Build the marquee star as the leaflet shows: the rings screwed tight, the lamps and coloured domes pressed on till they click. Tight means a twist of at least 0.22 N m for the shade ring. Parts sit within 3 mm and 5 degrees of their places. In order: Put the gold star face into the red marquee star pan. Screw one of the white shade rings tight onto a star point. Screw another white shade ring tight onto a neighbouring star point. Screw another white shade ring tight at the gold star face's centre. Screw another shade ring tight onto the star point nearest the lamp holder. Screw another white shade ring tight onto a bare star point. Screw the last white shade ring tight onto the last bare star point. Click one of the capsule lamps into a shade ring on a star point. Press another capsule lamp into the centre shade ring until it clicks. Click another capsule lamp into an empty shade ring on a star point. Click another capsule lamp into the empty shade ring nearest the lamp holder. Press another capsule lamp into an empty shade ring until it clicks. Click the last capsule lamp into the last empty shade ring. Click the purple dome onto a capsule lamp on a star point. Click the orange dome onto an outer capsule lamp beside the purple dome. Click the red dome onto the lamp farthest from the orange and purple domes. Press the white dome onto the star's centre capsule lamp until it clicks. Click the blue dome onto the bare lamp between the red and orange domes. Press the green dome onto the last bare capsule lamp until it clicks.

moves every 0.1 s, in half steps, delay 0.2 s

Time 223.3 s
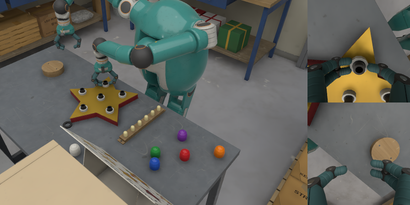C542 R388702590500600500401500490048t500467629i512532631m488532631e411628659 L439730544500600500600500500031t500526629i512478631m488477631e490654491

L500502498500580500500t500502500i500498500m500498500
L500500498500536500500t500503500i500497500m500497500
L500500500t500504500i500496500m500496500
Lt500506500i500493500m500493500
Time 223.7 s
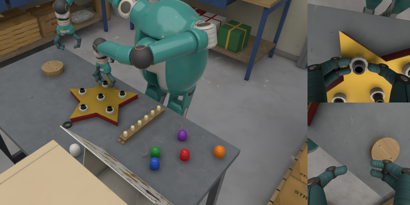C542 R388702590500600500401500490048t500467629i512532631m488532631e411628659 L439730544500600500578500438035t500528630i512476631m488476631e490655491

Lt500503500
Li500496500
L500500500500486500500i500499500m500499500
L500500500500444500500t500499500
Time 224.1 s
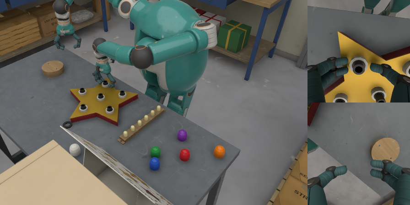C542 R388702590500600500401500490048t500467629i512532631m488532631e411628659 L439730544500600500578500437046t500533630i512470631m488470631e490655491

L500500500500406500500
L500500500500392500500
L500500500498388500500
L500500500498388502500
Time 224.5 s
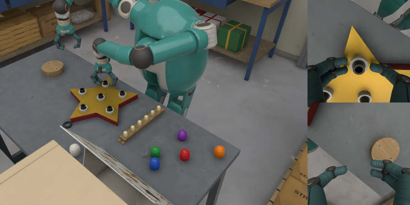C542 R388702590500600500401500490048t500467629i512532631m488532631e411628659 L439730544500600500598500480045t500532629i512469631m488469631e490655491

L500500500498388502500m500500499e500492502
L500500498500388500500
L500500500500388500500
L500502500498388502500
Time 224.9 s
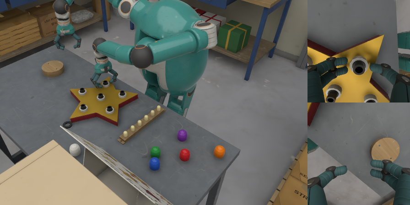C542 R388702590500600500401500490048t500467629i512532631m488532631e411628659 L439730544500600500581500558045t500532629i512469631m488469631e490654491

L500500500498388502500
L500500500500388500500
L500500500500388500500
L500500500498388500500
